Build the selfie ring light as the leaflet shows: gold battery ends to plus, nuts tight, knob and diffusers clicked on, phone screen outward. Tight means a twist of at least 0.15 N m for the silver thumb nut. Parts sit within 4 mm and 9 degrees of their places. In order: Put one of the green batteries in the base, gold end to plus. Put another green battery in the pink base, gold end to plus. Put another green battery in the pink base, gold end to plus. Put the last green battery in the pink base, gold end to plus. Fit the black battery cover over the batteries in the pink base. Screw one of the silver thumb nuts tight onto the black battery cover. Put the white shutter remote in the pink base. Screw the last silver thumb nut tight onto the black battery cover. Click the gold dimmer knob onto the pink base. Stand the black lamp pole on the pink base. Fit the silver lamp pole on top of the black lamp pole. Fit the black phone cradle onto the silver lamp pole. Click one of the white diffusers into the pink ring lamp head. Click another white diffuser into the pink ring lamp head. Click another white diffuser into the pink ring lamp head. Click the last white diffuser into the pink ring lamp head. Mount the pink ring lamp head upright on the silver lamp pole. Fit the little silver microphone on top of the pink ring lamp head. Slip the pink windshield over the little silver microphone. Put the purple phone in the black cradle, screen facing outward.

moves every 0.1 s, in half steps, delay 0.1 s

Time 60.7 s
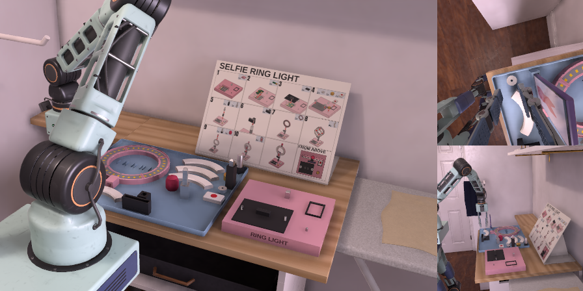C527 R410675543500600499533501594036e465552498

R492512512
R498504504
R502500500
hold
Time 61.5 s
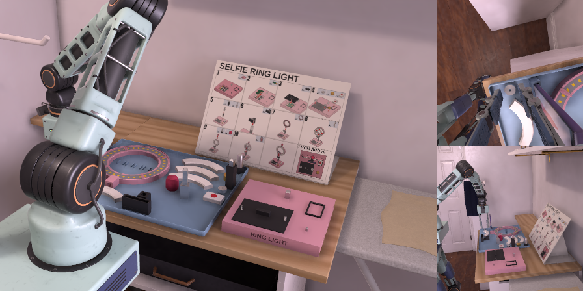C527 R409679544500600500533500594036e464554501

R500518500
R500510500
hold
R500500500
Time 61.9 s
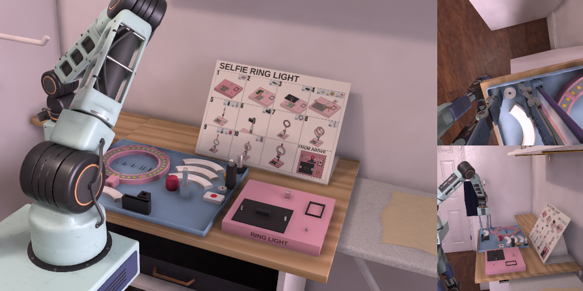C527 R409681544500600500533500594036e463555503

R500498500500498500464
hold
R500500500
hold
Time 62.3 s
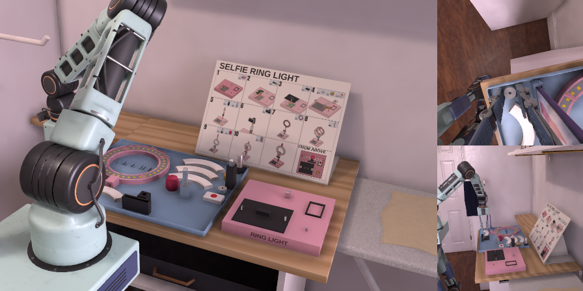C527 R409681544500600500532500595024e463555502

hold
hold
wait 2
R500488500e510498494
R504472498
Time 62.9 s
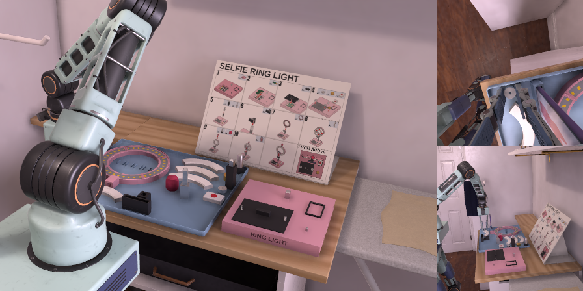C527 R409681544500600500532500595024e464555502

R518460482
R535456465500496500500
R559456453500490502500
R579464450498484500500
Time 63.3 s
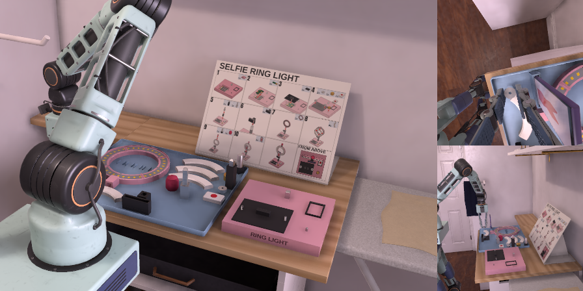C527 R415672539500600501530499595024e469547491

R593476456498478500500e558476427
R601484464498472500500e564488431
R605488468498470500500e562494433
R605490470498468498500e556498431
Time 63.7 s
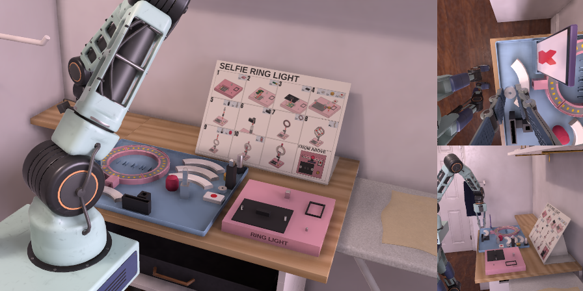C527 R435667530499600500512500599024e482543474

R605492470498468498500e554504431
R605494474498468498500
R607496476500470500500
R607498476500470500500
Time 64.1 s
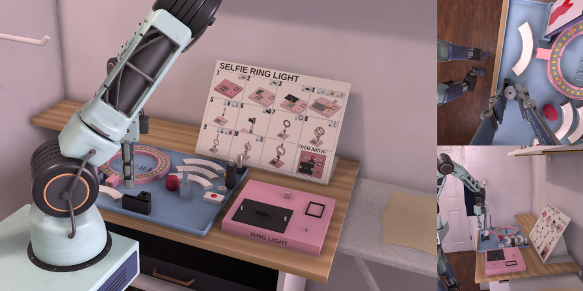C527 R458665524499600500489500599024e494545459

R607498478500468498500
R604500482500470498500e545526443
R606500484500470498500e543532445
R610500481500470498500e537532447
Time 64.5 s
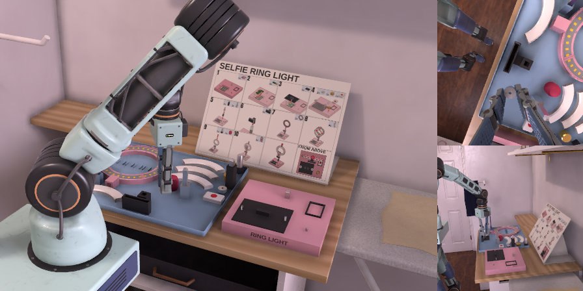C527 R481665520499600500466499594024e504550445

R608500480500470498500e533532451
R606500482500470498500e531534457
R606502482500470498500e529536461
R606500482500470498500e527536465
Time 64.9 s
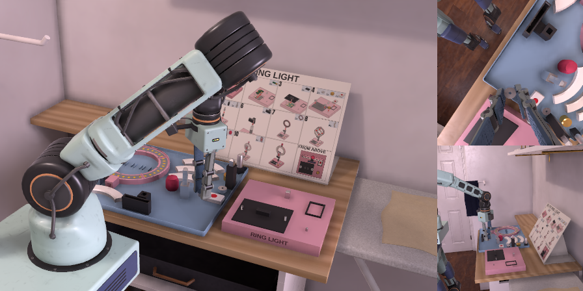C527 R504665516498600500446499584024e511558435

R608500480500468498500e525538467
R606500482500468498500e523538473
R606500482500470498500e522538479
R604500482500470498500e522536485
